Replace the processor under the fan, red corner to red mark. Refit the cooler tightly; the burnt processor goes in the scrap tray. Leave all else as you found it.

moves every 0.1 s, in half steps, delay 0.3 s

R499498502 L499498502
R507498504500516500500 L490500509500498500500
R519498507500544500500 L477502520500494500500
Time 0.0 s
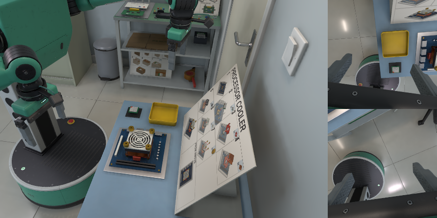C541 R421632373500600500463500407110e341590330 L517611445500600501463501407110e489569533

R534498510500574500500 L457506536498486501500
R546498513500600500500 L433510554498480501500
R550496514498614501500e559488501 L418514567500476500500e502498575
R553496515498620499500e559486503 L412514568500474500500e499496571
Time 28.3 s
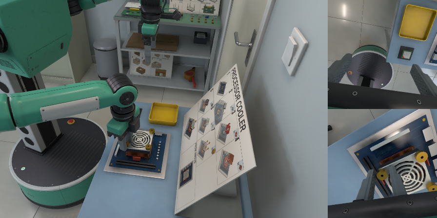C541 R475653379500600500550500587027e392589340 L493616463500600500488500401110e490568556

R499498502501618498500
R498496501500610500500
R498498501500572500500
hold
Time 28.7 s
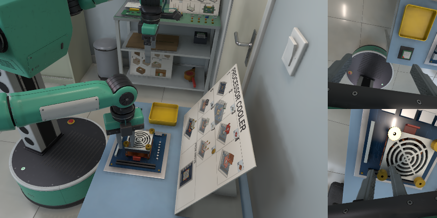C541 R475653379500600500598500520027e392588340 L493616463500600501488500401110e490568556

hold
hold
R499498502500452500482
R499498502499406502500
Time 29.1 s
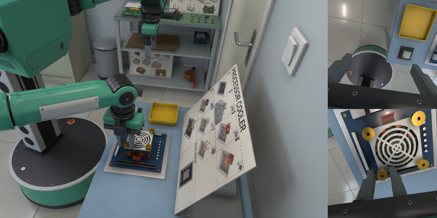C541 R475653379500600500598500478027e392588340 L493616463500600500488500401110e490568556

R499498502499384502500
R499498502500384500500e505498503
R499498502500382500500
R499498502500382500500
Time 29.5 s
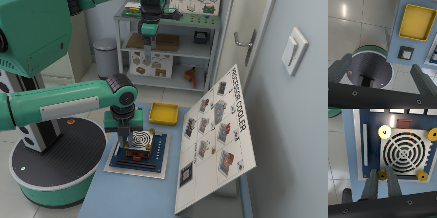C541 R475653379500600500598500520016e392589340 L493616463500600500488500401110e490568556

R499498502500382500500
R499498502499382502500
R499498502499384502500
R499498502501382502500e505498503
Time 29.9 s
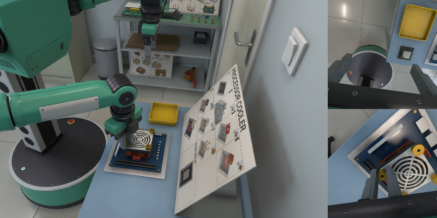C541 R475653379500600500549500587016e392589340 L493616463500600501488500401110e490568556

R499498502500382500500
R499498502500382500500
R499498502498382501500
R499498504498384501500
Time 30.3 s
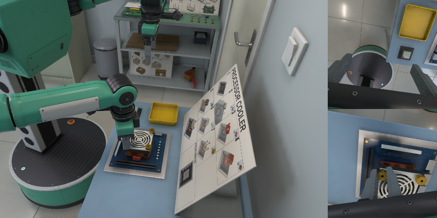C541 R475653379500600500467500595016e392589340 L493616463500600501488500401110e490568556

R499498504499382502500e505498503
R499498504501382502500
R499498504501382502500
R499498504501382502500
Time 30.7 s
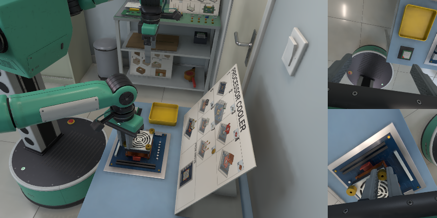C541 R475653378500600500408500539016e392590340 L493616463500600501488500401110e490568556

R499498504501382502500
R497498505501382502500e505500503
R497498505499382502500
R497496503499382502500
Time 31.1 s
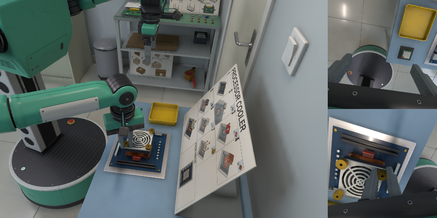C541 R475653378500600500410500456016e392590340 L493616463500600501488501401110e490568556

R497494503499382502500
R497492503501390502500
R499494502501430502500
R499494502500472500500
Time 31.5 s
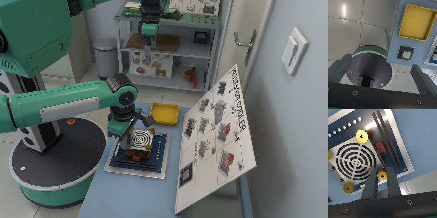C541 R475653379500600500473500404016e392590340 L493616463500600501488500401110e489568556

hold
hold
R498486501500520500500e505492503
R497474497500542500500e502486501
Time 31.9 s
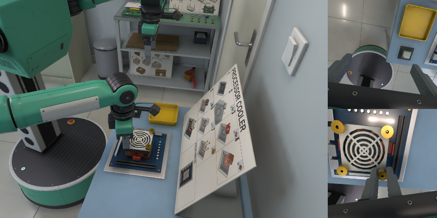C541 R475652379500600500515500401016e392591340 L493616463500600500488500401110e489568556

R496474478500566500500e491484497
R491484455500586500500
R489492434500602500500
R488496426499610498500
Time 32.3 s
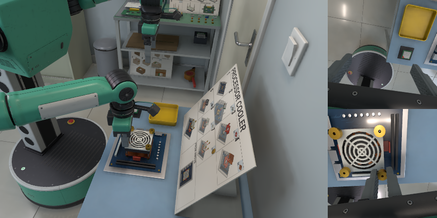C541 R475649378500600500496500400016e391589340 L493616463500600501488500401110e490568556

R487506429499614498500
R488512439499614498500
R491524450499614498500e486508494
R493538462499614498500e495508497
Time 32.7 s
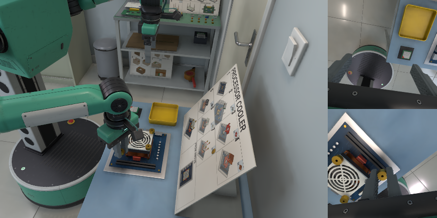C541 R473648364500600500429500429016e386588338 L493616463500600500488500401110e489568556

R496554478499614498500
R497564490499610498500
R499562498499598498500
R500552500499580498500
